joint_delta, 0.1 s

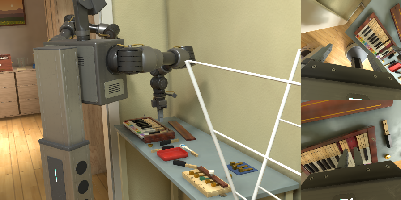R joints 87 7 -108 88 -71 -3 25, 507 -64 92, 0 0 -100, -57 -82 0, 18. L joints 118 33 -117 105 -74 20 159, 521 266 298, 0 0 -100, 0 -100 0, 110. Torso joints 760. Base. Camera -1131 -1339 677, 75 62 -22, 62 -78 -5

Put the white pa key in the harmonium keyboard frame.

R507580482614512473662512 L498500500502501497502500 T502 B500500500
